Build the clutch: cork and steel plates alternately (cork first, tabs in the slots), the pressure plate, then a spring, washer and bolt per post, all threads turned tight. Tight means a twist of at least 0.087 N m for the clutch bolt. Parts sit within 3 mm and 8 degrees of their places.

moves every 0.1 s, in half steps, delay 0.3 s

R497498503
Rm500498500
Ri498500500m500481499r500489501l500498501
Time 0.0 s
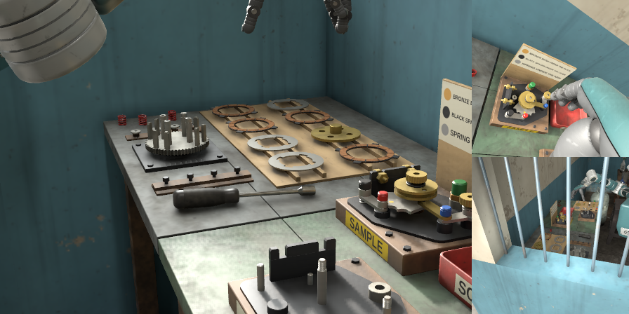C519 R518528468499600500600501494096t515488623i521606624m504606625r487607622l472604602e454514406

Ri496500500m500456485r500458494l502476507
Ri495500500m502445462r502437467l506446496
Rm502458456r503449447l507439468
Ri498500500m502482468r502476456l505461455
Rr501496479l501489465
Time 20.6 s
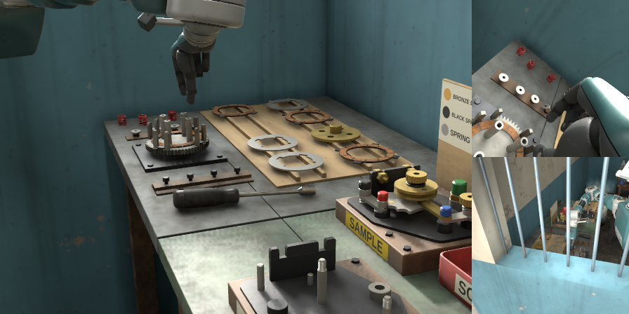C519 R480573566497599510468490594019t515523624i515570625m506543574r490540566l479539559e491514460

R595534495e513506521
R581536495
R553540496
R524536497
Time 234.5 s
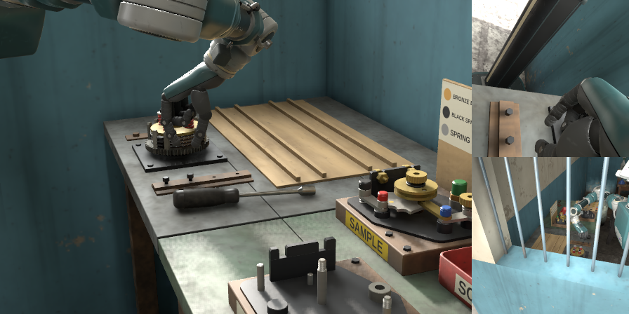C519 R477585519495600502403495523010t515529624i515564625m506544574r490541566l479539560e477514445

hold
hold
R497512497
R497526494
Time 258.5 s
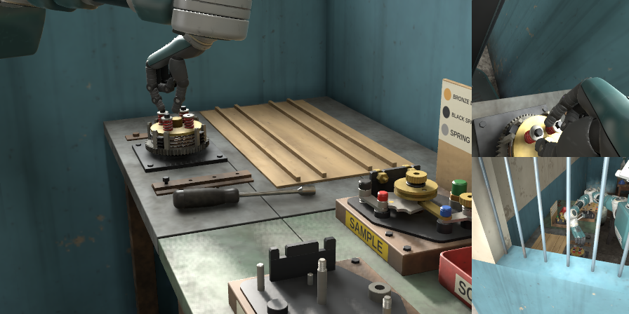C519 R466573549495600503411495546009t515530624i515563625m507543574r490540566l479539560e491517460

R502522407499478499500
R502532412497478500500
R500544419497480500500
R501552429499484499500
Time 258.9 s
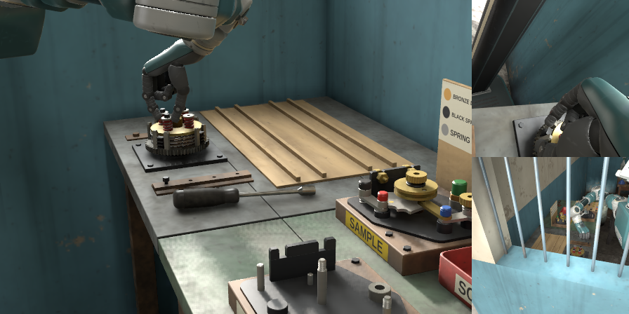C519 R467576530495600503406495534009t515529624i515564625m507543574r490540566l479539560e479514447

R501550448500490500500
R500542470
R499528490
R497512497
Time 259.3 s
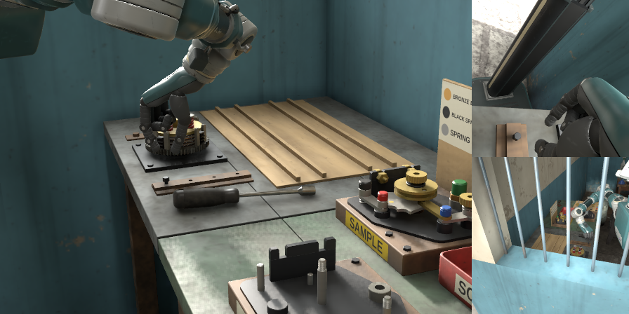C519 R467586515495600502403495522009t515529624i515564625m507543574r490540566l479539560e472512440

hold
hold
hold
R497512500
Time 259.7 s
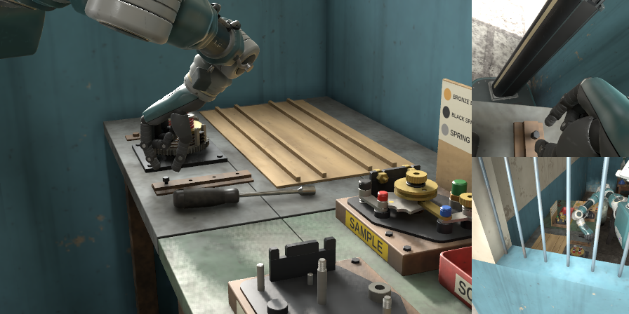C519 R468590513495600502403495522009t515529624i515564625m507543574r490540566l479539560e472513440

R496526496499500499500
R496526496
R496518498
hold
R499502501
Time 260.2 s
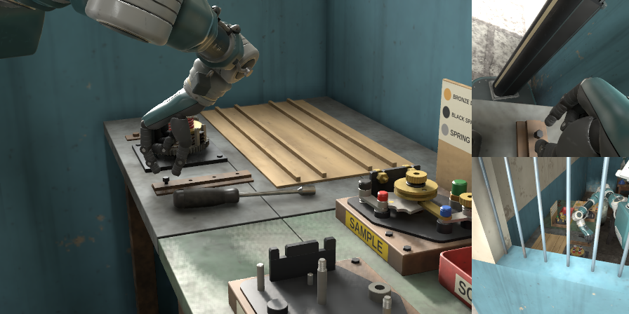C519 R467593512495600501403495522009t515529624i515564625m507543574r490540566l479539560e472514441

R499500501
hold
Rt500504500i500498500
Rt500506500i501496500
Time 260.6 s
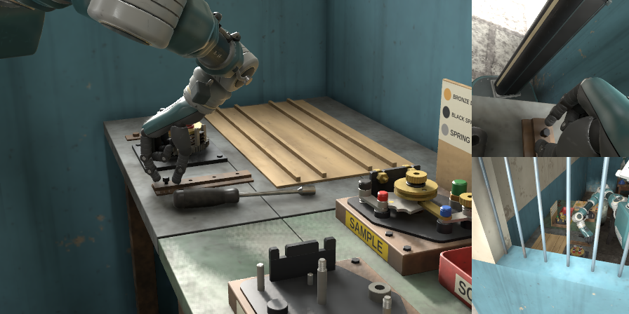C519 R467595512495600501403495522009t515529624i515564625m507543574r490540566l479539560e473514441

Rt500506500
Rt500505500i501496500
Rt500505500i500496500
Rt500505500
Rt500502499i500499499
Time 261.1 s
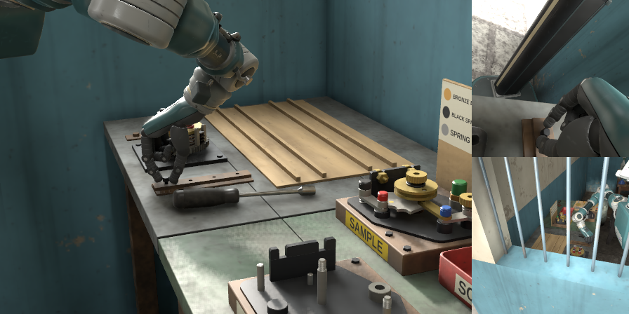C519 R467595512495600501403495522001t515535625i516560625m507543574r490540566l479539560e473514441

Rt501507497i501494497m500500498r500500498l500500499
Rt501511496i502489496m500500497r500500497l500500497
Rt501512495i502488496m500500497l501500497
Rt501511496m500500497r500500497
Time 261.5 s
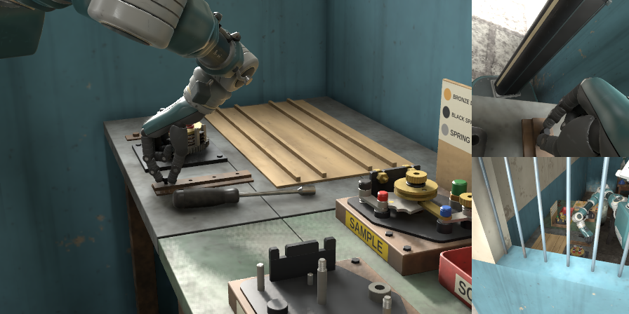C519 R467595512495600501403495522000t515537624i516559625m507543574r490540566l479539559e473514441

Rm500500497r500500497l501501498
Rm500500497l500500498
Rm500500497r500500497l500500498
Rm500500497l500500498
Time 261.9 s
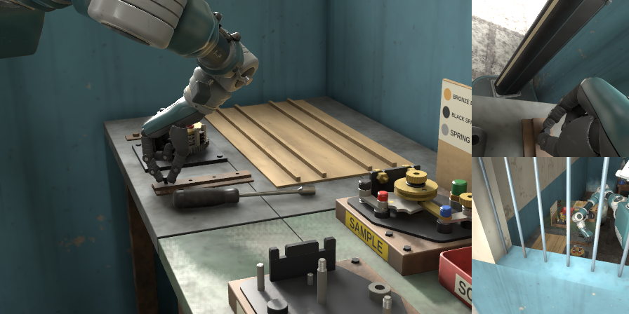C519 R467595512495600501403495522000t515538624i516558625m507544569r490540561l479540555e473514441

R497498500m500500497r500501497l500501498
R497488500
R497476503m500500497r500501498l500501498
R499458514500496500500
R503444530500490500500
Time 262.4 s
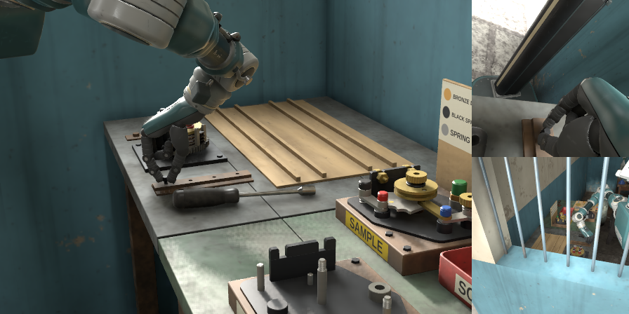C519 R467594512495600501403495522000t515538624i516558625m507544566r490541558l478540553e472514441

R508444554500480500500m500501499r500501499l500501499e547508541
R511448576500470500500e573512569
R512454583500466500500
R510460580499466501500r499501499
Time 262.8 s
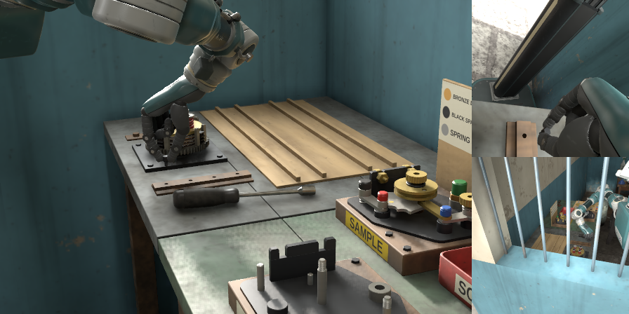C519 R468584518495600501401495514000t515538624i516558625m507544563r490541557l478541551e477514444

R510466580500466500500
R511472584500466500500
R512484588500468500500
R514494590499474499500e544506609
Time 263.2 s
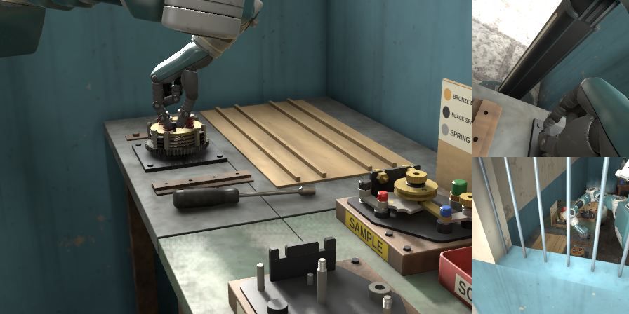C519 R471575536495600499401495489000t515538624i516558625m507545563r490542556l478542551e493517464

R509498573500486497500e528500585
R504500550501496499500
R502500523
R498500507
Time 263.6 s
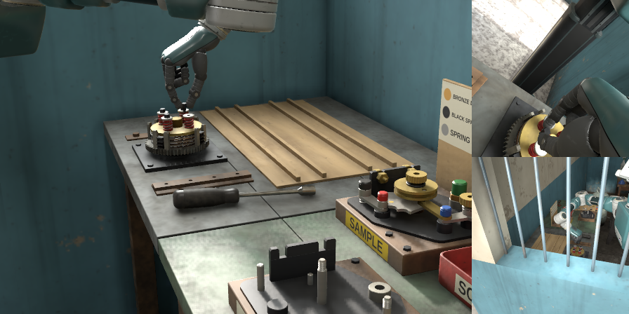C519 R475573554495600498405495471000t515538624i516558625m507545563r489542556l478542551e502518486

hold
hold
R497502494
R499506487
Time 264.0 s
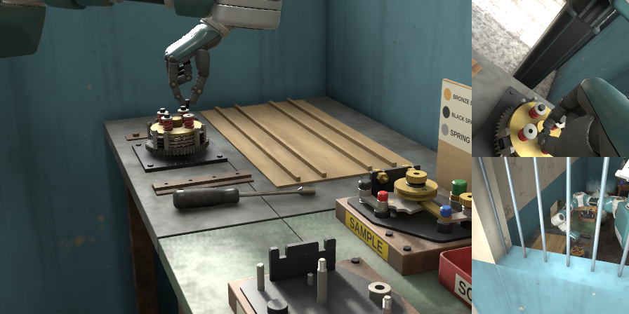C519 R475573556495600498404495471000t515538624i516558625m507545563r489542556l478542551e503519489

R499508484
R499508490
R499508496
R497506500
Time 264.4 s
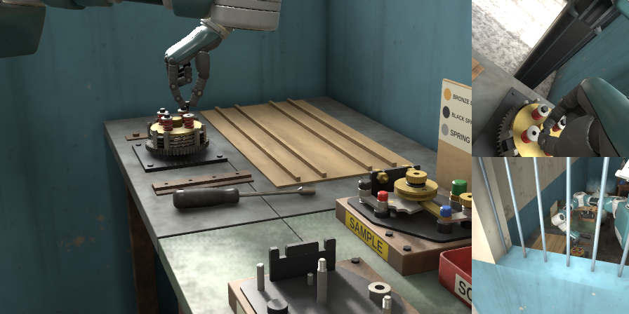C519 R475574554495600499404495471000t515538624i516558625m507545563r489542556l478542551e502519487

R497504500
hold
hold
hold
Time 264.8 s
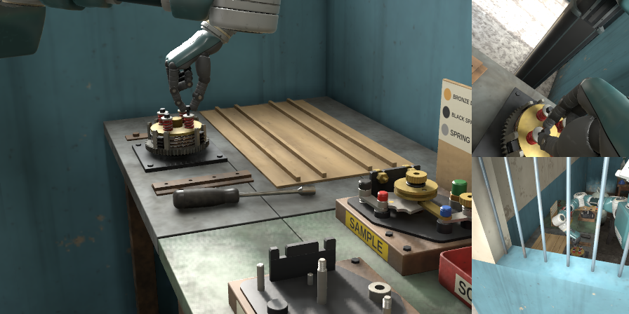C519 R475576554495600499404495471000t515538624i516558625m507545563r489542556l478542551e502520486

R496500501
R496502501
R496504501
R497504503
hold
R497502500500502500500
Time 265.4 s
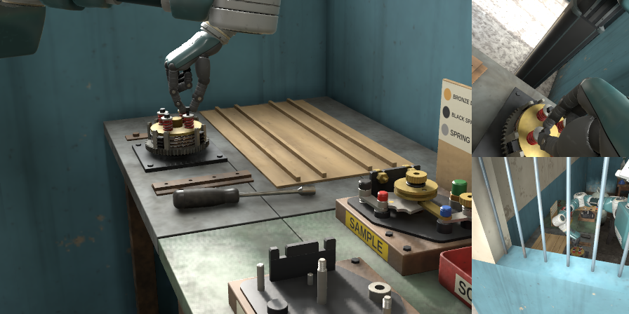C519 R475576554495600499404495471000t515538624i516558625m507545563r489542556l478542551e502520486

R497502500499518499500
R497500500497540500500
R497498500497566500500
R497498500496584498500e474486426
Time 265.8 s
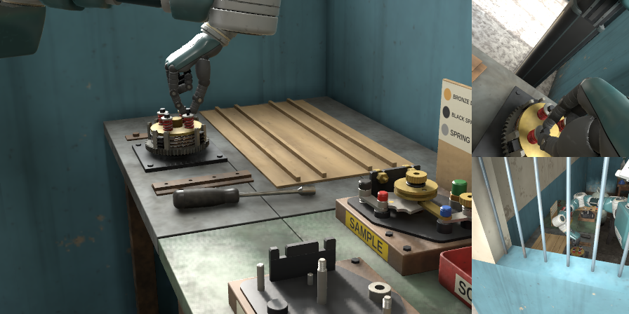C519 R475577554495600498403495476000t515538624i516558625m507545563r489542556l478542551e502520485

R497498500497584497500
R496498501499570499500
R496498501500542500500
hold
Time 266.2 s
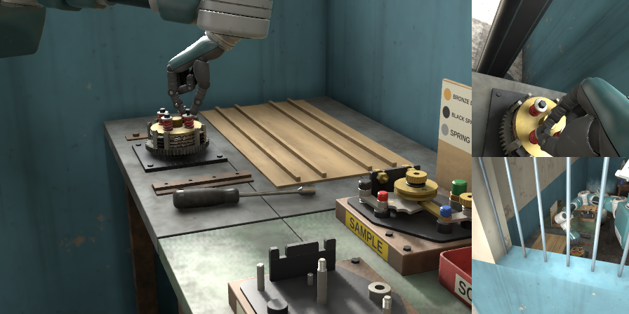C519 R475577554495600498405496530000t514538624i516558625m507545563r489542556l478542551e497518472

R497498503
hold
Rt502509497i501493497
R497498500504500499500t500503499i500498499
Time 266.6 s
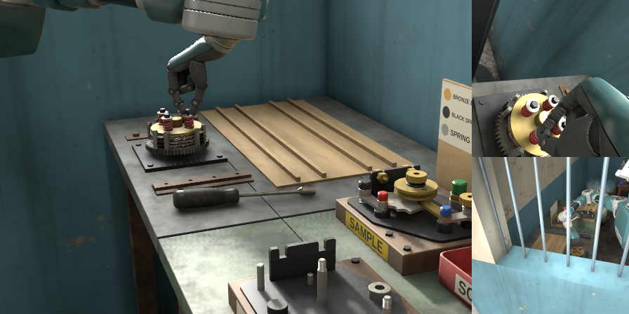C519 R475577554495600498412496547000t514537624i516557625m507545563r489542556l478542551e495518467

R499498499507500499500t500499500i500501500
R501498504i500501500
R504498510503500500500
R502500509
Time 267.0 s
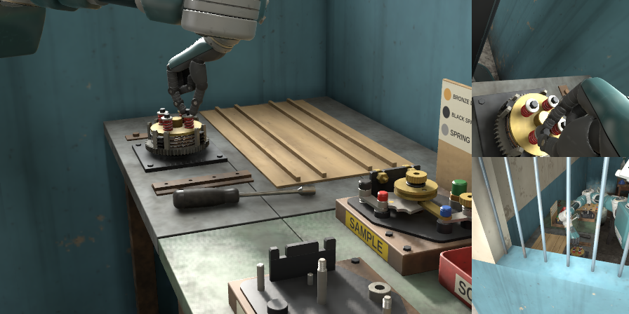C519 R475577554495600501412495547000t514536624i516558625m507545563r489542556l478542551e494518466

hold
R497500500
hold
R496500501
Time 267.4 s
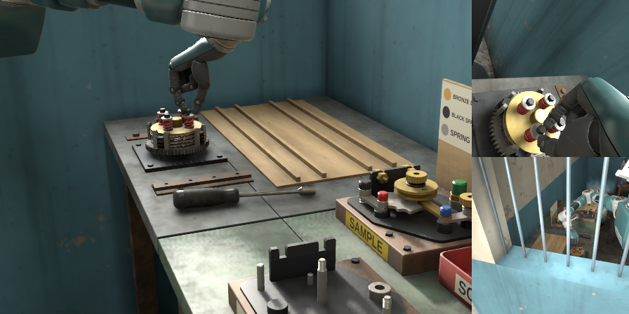C519 R476577555495600502412495547001t515536624i516559625m507545563r489542556l478542551e494519466

R484498503
R474498504
R476498492i500499500
R487500477i500498500
R506502473t504509498
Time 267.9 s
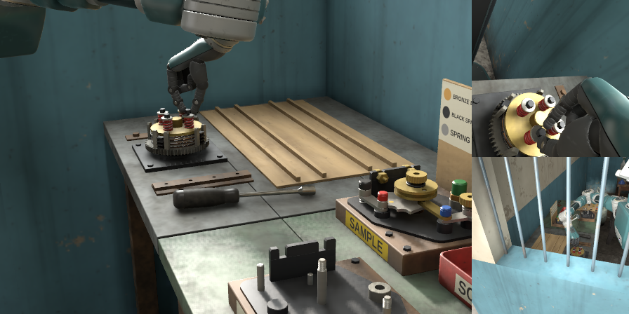C519 R474577555495600502412495547006t513531625i516559624m507545563r489542556l478542551e494519467

R521502481t504509498i500499500
R527500503t501502499i500501500m500500502r500499502l500499501
R520500522t500497501m500498504r500500504l501498503
R505500533i499500500
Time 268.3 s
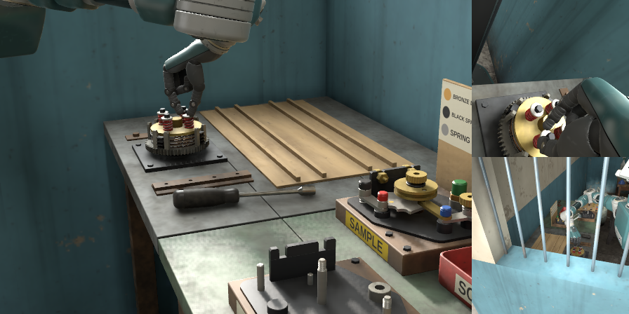C519 R475577551495600502412495547000t515537624i516557625m507545563r489542556l478542551e492518463

R491498538m500499504r500500502
R479498524t500499500r500499501l500500502
R470498497r500499502e495492488
R480498475i500501500m499500502r500498503l501499502
